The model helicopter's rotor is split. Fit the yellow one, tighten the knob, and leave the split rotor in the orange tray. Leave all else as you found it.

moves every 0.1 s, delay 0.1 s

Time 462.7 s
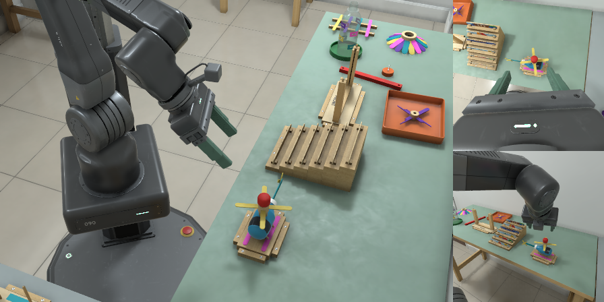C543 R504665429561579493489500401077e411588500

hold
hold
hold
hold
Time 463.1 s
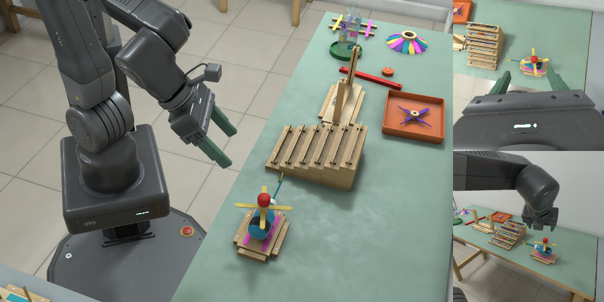C543 R504665429561579493489500401077e411588500

done
